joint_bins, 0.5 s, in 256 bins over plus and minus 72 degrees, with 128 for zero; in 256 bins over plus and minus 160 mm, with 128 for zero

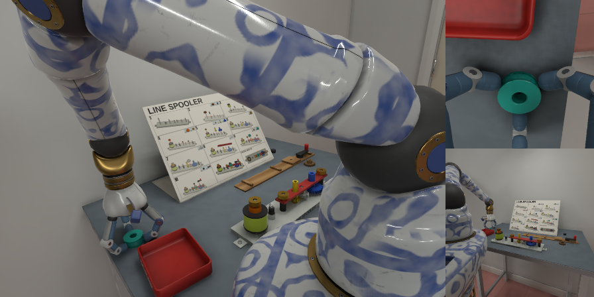R joints -33 56 -47 104 57 47 -75, 523 -18 803, 1 1 -100, 86 51 1, 45, tips 0 -31 134, 26 15 135, -27 15 135. Torso joints 531. Base. Camera 110 297 1185, 43 -83 -35, -90 -43 -8

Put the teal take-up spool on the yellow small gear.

128 128 128 128 128 128 128 90 128 127 127 130 129 127 127 129 127 128 128 128 128
